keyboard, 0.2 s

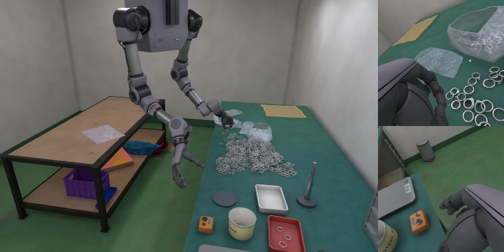R 21 575 886, 66 66 -36, -67 32 -67, 96, tips 15 -12 123, 26 105 124, 5 106 125, -16 106 122, -40 102 103. L 271 673 1607, 11 99 -4, -76 6 -64, 0, tips 15 -40 108, 21 -50 109, 5 -45 64, -12 -41 58, -27 -39 53. Base. Camera 723, 0 38 93, 100 -1 0

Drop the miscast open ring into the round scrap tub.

L> d4 r35 s25 k5 l5
